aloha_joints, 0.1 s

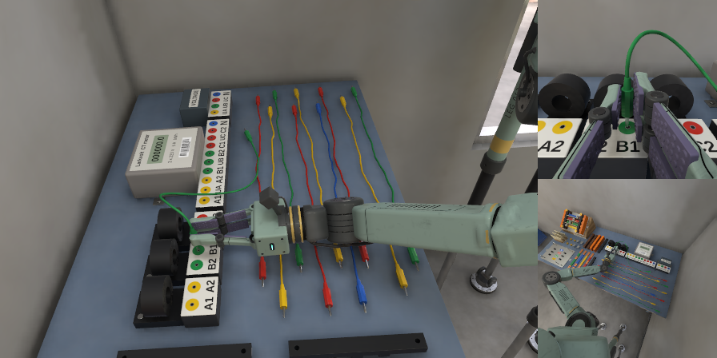R joints -51 102 117 117 27 -47 51, 875 -100 85, 92 -38 -6, -38 -93 0, 12. Torso joints 619. Base. Camera 924 365 617, -27 -69 -68, -91 41 -6
[-0.886, 1.785, 2.043, 2.035, 0.469, -0.814, 0.896, 0.10, 0.619, 0.000, 0.000, 0.000]

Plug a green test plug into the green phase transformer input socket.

[-0.881, 1.754, 2.059, 2.021, 0.496, -0.819, 0.897, 0.00, 0.619, 0.000, 0.000, 0.000]
